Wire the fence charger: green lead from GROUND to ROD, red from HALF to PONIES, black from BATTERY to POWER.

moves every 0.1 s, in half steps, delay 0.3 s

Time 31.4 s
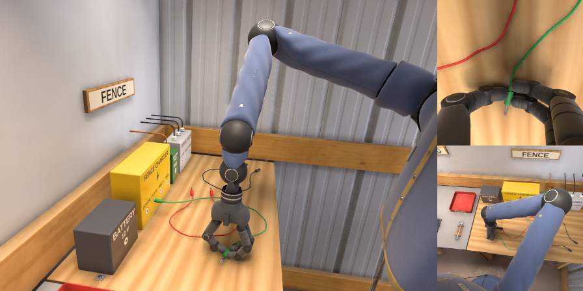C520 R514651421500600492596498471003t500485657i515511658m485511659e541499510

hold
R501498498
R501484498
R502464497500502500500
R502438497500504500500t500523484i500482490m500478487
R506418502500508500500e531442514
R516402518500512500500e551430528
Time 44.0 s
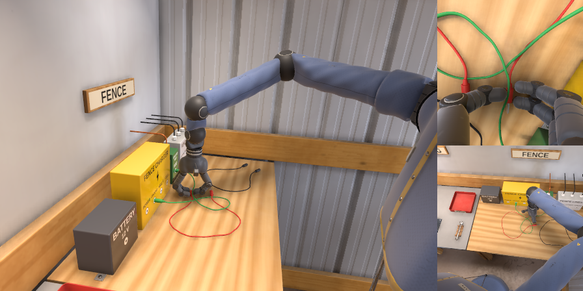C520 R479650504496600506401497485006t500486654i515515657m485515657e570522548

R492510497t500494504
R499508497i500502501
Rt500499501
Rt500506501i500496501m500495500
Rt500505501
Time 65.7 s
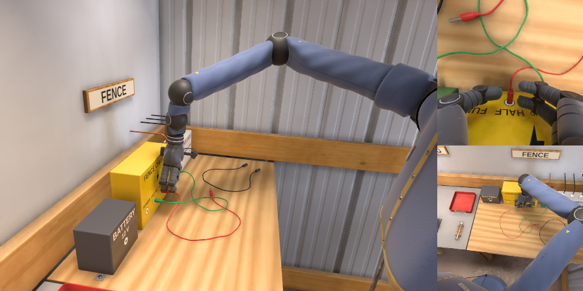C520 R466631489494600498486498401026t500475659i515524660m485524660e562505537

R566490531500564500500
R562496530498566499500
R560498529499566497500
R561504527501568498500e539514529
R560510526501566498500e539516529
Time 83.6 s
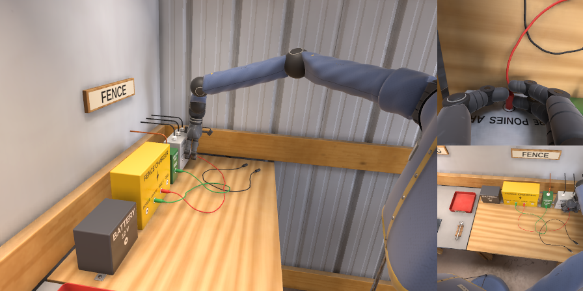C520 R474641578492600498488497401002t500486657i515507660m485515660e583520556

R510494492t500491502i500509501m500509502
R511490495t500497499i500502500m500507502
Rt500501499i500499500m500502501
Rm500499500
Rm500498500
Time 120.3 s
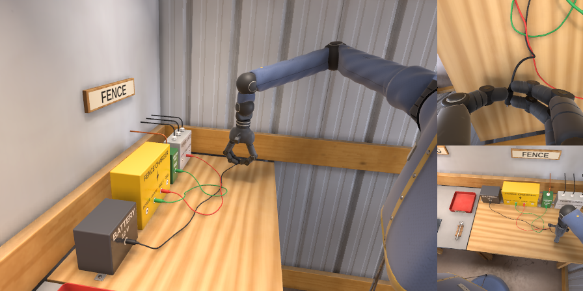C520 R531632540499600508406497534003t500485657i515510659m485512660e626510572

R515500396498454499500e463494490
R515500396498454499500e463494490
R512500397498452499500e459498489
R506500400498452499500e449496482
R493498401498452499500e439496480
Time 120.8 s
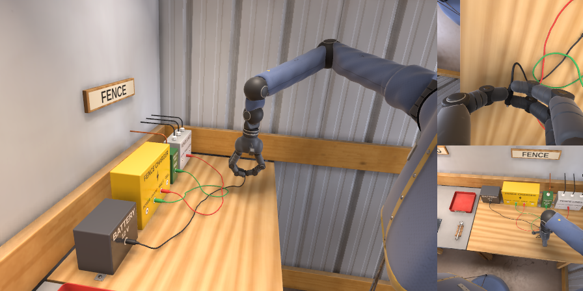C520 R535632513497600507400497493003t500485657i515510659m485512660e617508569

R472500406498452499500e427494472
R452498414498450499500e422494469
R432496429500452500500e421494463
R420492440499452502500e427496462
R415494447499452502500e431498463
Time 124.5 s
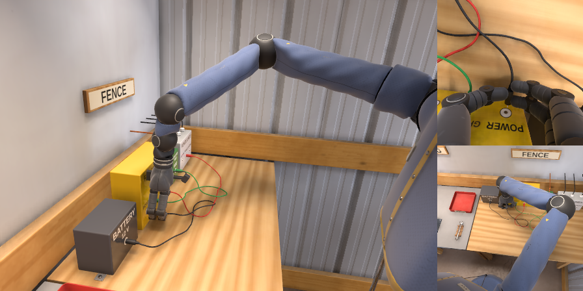C520 R459641452494600498493497400003t500485658i515510659m485512660e542509516

R488496499
hold
hold
R498498499
Rt500523484i500482489m500478487
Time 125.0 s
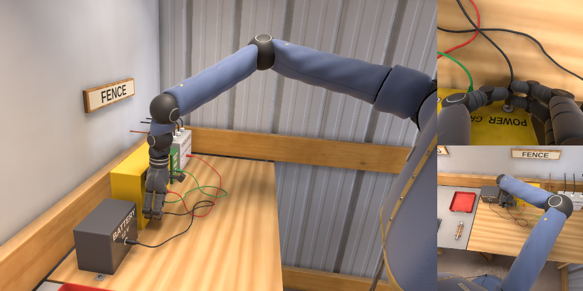C520 R456641453495600498491498400003t500485658i515510659m485512660e540510515

hold
R494498498
R489498498
R487498498
R486496500499500502500
R483496500
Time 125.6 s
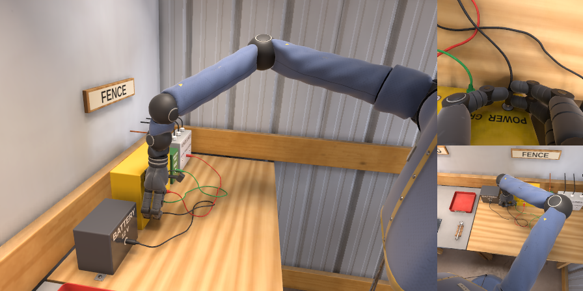C520 R455641453495600498491498400003t500485658i515510659m485512660e540510514

R479496503
R477496501
R477496501
hold
hold
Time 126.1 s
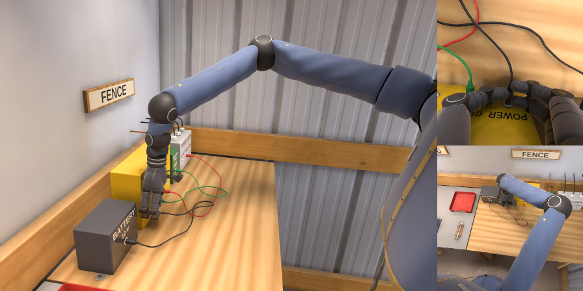C520 R454641453492600498491497400003t500485658i515510659m485512660e540511515

R499498497501500498500
hold
hold
hold
R495496497499500497500
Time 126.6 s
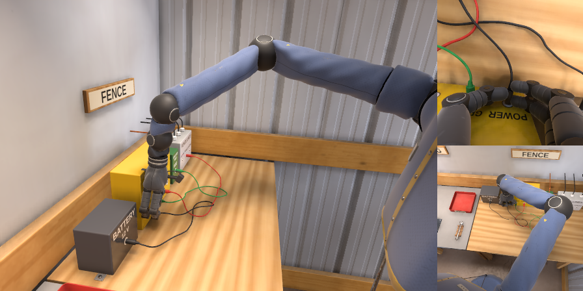C520 R454641453492600498491498400003t500485658i515510659m485512660e540511515

hold
R497496498499500497500t500521486i500484491m500481488
Rt500509494i500495496m500493494
R499496497t500495500i500509500m500507498
Rt500490502i500513501m500512500
R502494497t500489502i500514501m500512500
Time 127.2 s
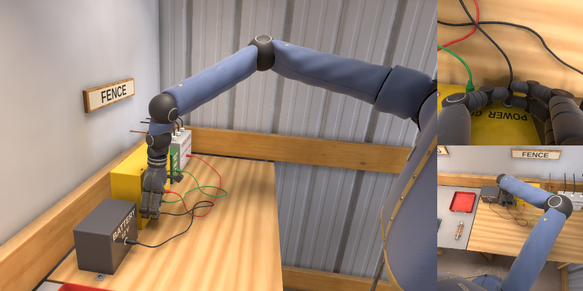C520 R454641453493600498491497400003t500485658i515510659m485512660e540511515

R505494496t500493500i500508501m500510501
Ri500502501
Rt500500499m500500501
Rt500501500i500499500m500498500
hold
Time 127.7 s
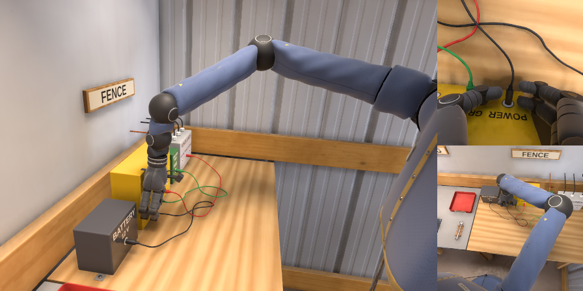C520 R454640453493600498491497400028t500474659i515524660m485525660e541510515

hold
R504500498501502498500t500501499i500498499m500499499
R507502497500504500500t500507496i500493497m500494497
R508504496500504500500t500502499i500498499m500498499
R508502496t500508497i500493498m500493498
R505500496500502500500t500500501i500500501m500500501
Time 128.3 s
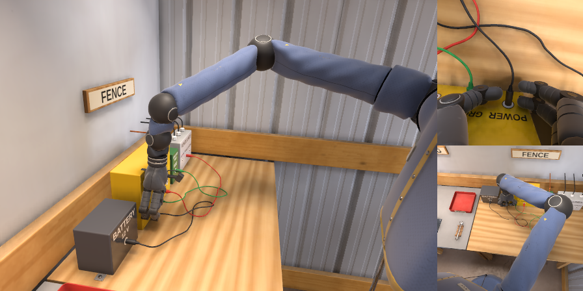C520 R455641453494600498490497401022t500477657i515521659m485523659e541511515

Rt500505499i500495499m500495499
Rt500495503i500504502m500503502
Rt500501503i500498502m500498502
Rt500502502i500497502m500497502
Rt500505501
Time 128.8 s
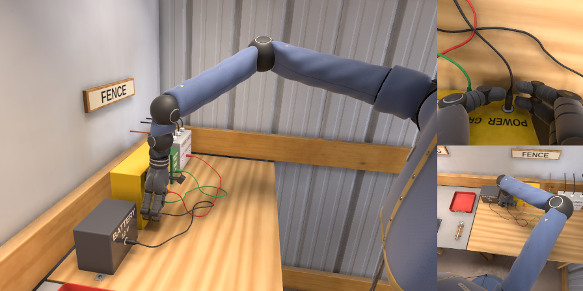C520 R456641453494600498488497401013t500482656i515517658m485518658e541511516

Rt500501500i500495500m500495500
Rt500499500i500495500m500495500
Ri500495500m500500499
Ri500494499m500501499
Ri500494499
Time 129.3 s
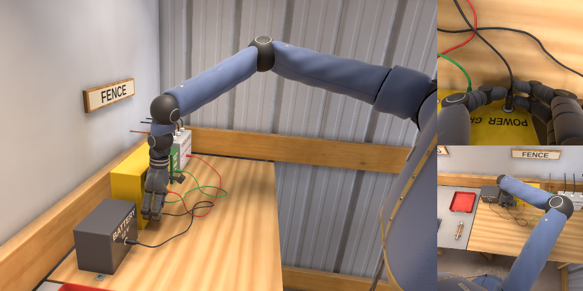C520 R456641453494600498488497401009t500482659i515513661m485515661e541511516

Ri500494499
Rt500501499i500499499
Rt500511495i500492495m500493497
Rt500519488i500485490m500486492
Rt500525483i500480486m500481489
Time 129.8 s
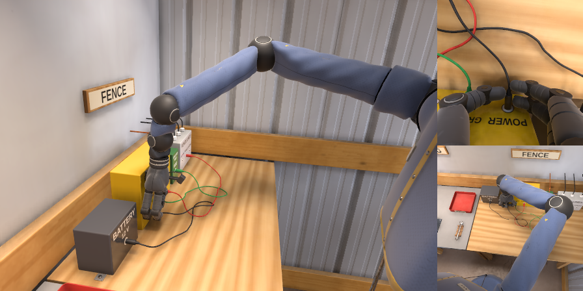C520 R456641453494600498488497401008t500481659i515509661m485515660e541511516

Rt500523484
Rt500522485i500483489m500481490
hold
hold
Rt500522485i500483489
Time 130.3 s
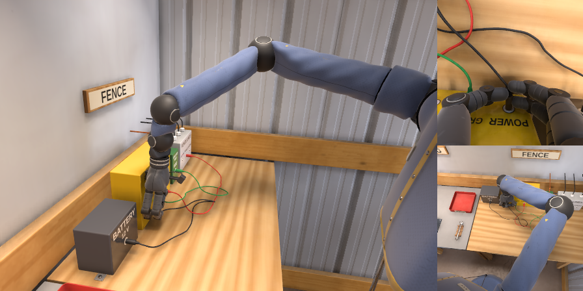C520 R456641453494600498488497401001t500486657i515505658m485513659e541511516

R498496496
R493494495
R489494495
R486494495
R483496496
R479496498
R479494498
R479494498
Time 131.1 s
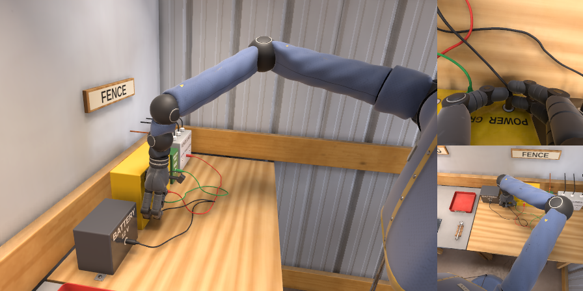C520 R456641453494600498488497401001t500486657i515505659m485513659e541512515

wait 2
R482494498t500520487i500485490m500483490
R487494498t500509494i500498496m500493495
R489494498t500495500i500513500m500506500
R494494498t500490502i500517501m500510501
R501494496t500489502i500516501m500511501
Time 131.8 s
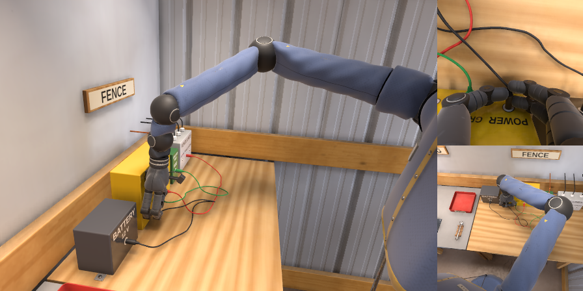C520 R455641453493600498488497401001t500485657i515505659m485513659e541512516

R513496495i500510501m500506501
Rt500498500i500503500
Ri500499500
hold
hold
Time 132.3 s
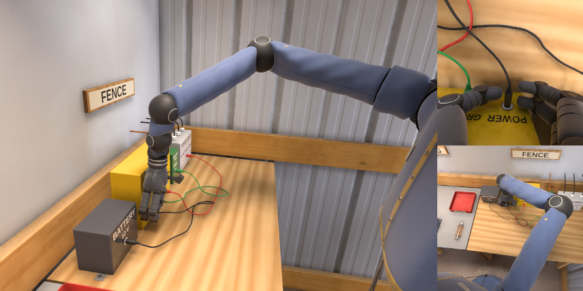C520 R455641452493600498488497401028t500474659i515525660m485524660e541511516

hold
hold
R505480496
R509462497e508476503
R515440496
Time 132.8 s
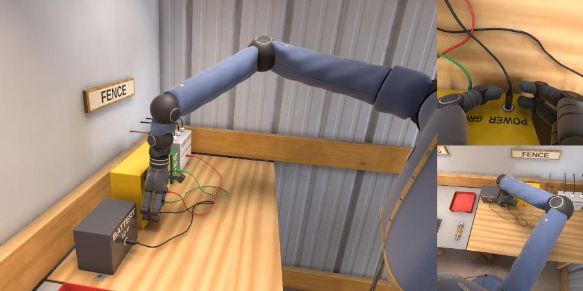C520 R456641453494600498488497401026t500475658i515524660m485524660e541511516

R523428494t500496500i500505500m500504500
R536416493502500501500t500488502i500513503m500513503
R551414489t500486509i500521516m500520516e533448520
R562418487t500484515i500515515m500515515e536448522
R571424485t500490513i500508510m500509510e539454524
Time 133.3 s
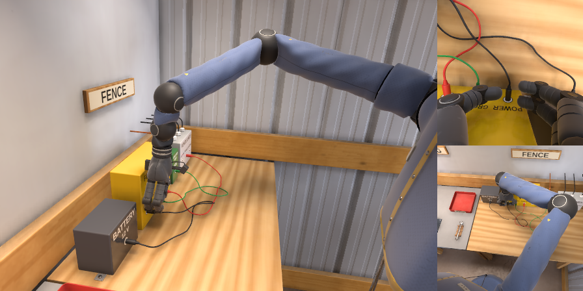C520 R460628452493600498488497401031t500472659i515526660m485526660e546501519

R571434485i500502503e538462526
R568442486e536466522
R555454487
R543466490t500499499
R523480494
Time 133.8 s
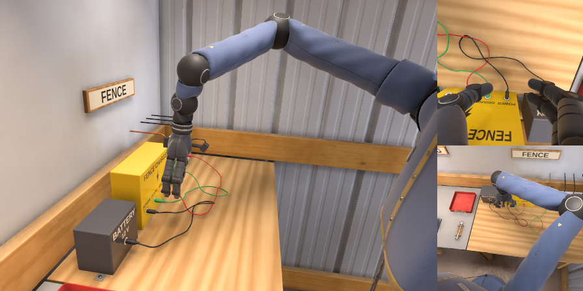C520 R476609450492600499488498401068t500454676i515545676m485545676e557489526

Rt500499500
hold
hold
hold
hold
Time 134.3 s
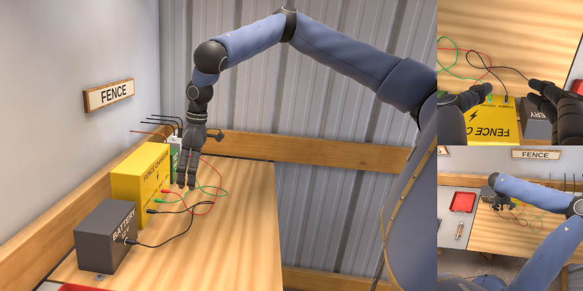C520 R483603449493600499488498401069t500453675i515545676m485545676e560486527

hold
hold
hold
hold
hold
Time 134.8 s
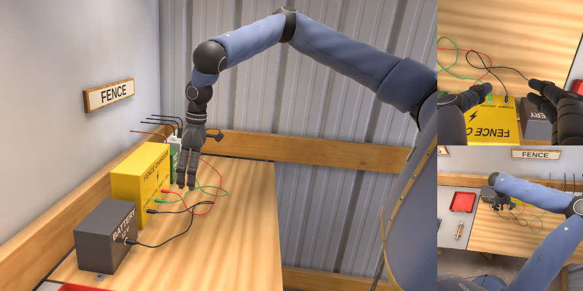C520 R483603449493600499488498401069t500453675i515545676m485545676e560486527

hold
hold
hold
hold
hold
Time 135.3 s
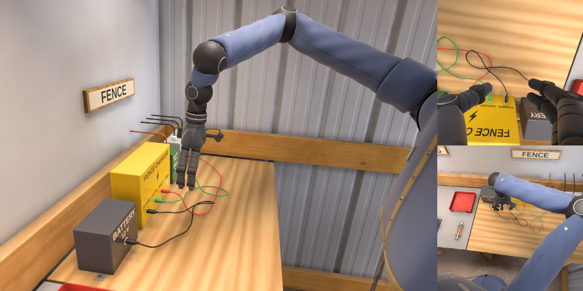C520 R483603449493600499488498401069t500453675i515545676m485545676e559486527

done
